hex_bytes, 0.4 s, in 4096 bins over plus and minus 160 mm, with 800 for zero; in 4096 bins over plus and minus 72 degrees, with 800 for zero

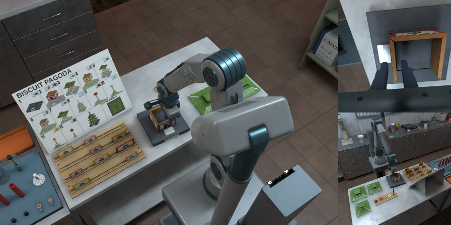R -12 1120 752, 0 100 0, -46 0 89, 24. Base. Camera 1195, -1 82 58, 100 1 0

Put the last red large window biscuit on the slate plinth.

AF07F36917FC8017CEC89800800800
